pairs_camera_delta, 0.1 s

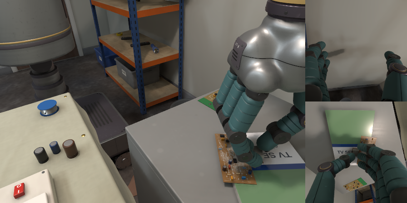R 204 76 404, 5 82 57, -100 4 2, 6, tips 0 -17 229, 37 16 233, 0 17 233, -37 18 233. L 150 -797 1030, 97 -2 25, 25 12 -96, 202, tips 0 120 232, 37 -117 234, 0 -117 234, -37 -117 234. Camera 1034, -6 -83 -55

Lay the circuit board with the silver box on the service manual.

R: position x=+0 y=+0 z=+0 rotation rx=-0.1 ry=+0.1 rz=+0.1 grip=+9 thumb thumb_x=+0 thumb_y=-7 thumb_z=+3 index index_x=+0 index_y=+3 index_z=+1 middle middle_x=+0 middle_y=+3 middle_z=+1 ring ring_x=+0 ring_y=+1 ring_z=+1 | L: position x=+0 y=+0 z=-1 rotation rx=+0.0 ry=+0.1 rz=+0.0
